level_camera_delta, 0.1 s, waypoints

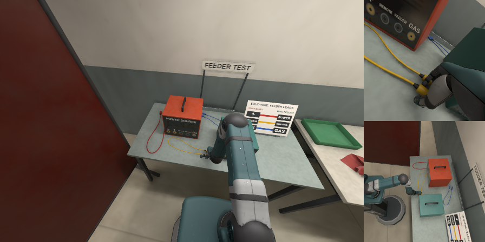R 207 932 483, -16 99 5, 29 0 96, 19, tips 15 23 124, 15 70 125, 6 44 74. Base. Camera 1749, 0 73 68, 100 0 0

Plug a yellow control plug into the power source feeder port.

R500500500500500500491t500508500i500495500m500500500
